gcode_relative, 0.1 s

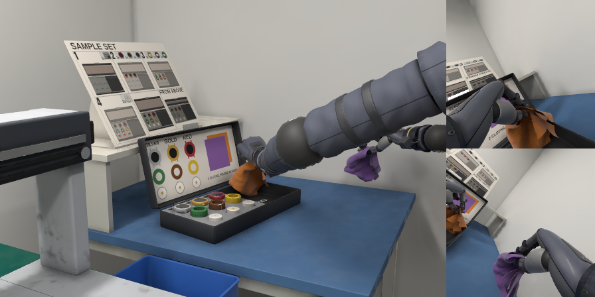R 523 -276 153, 70 -9 -71, 70 -10 71, 0, tips 15 38 126, 23 52 126, 6 51 127, -10 43 56, -22 42 51. L 751 -50 119, 58 -47 -66, -64 23 -73, 0, tips 14 -37 126, 25 -49 125, 6 -53 126, -10 -43 56, -22 -42 51. Base. Camera -129 960 432, 69 -69 -20, -71 -71 0

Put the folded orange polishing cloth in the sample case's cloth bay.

T2 G91 G1 X-5.2 Y2.9 Z-5.4 A0.0 B0.8 C-0.5 S0.0
